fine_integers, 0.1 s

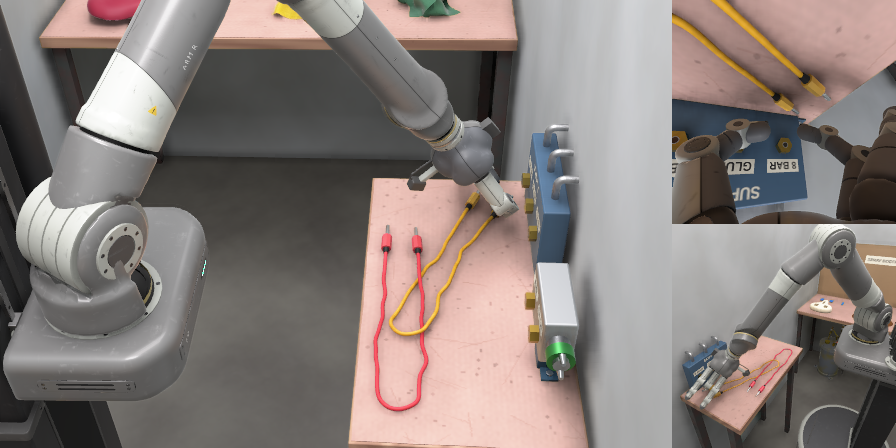R 606 404 49, 55 22 -81, -28 96 8, 32, tips 0 -29 158, 30 125 157, 0 27 160, -30 125 157. Camera 422 -754 969, -6 76 -65, 100 5 -4
60623,40377,4913,-3258,25025,2105,3236,0,-2911,15817,3034,12462,15692,0,2655,16009,-3034,12461,15693

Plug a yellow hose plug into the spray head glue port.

60708,40422,4284,-3379,25191,2128,3204,0,-2893,15836,3034,12507,15726,0,2644,16039,-3034,12507,15726
